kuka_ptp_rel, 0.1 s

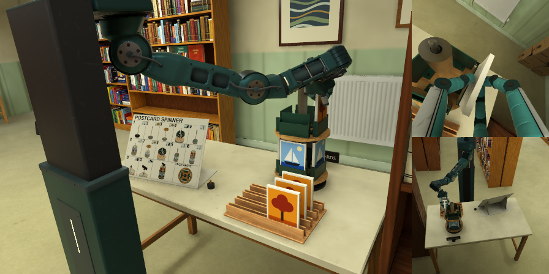R joints 43 63 46 62 -106 47, 666 -304 1072, 71 7 -70, 7 -100 -3, 11, tips 0 -21 153, 9 5 150, -8 5 152. Torso joints 665. Base. Camera -429 -679 1333, 71 62 -32, 64 -77 -8

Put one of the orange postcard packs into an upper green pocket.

GRIP(35.6)
SET_thumb({thumb_x 0.0, thumb_y -1.9, thumb_z -0.1})
SET_index({index_x 3.3, index_y 1.7, index_z 1.0})
SET_middle({middle_x -3.7, middle_y 2.1, middle_z 0.5})
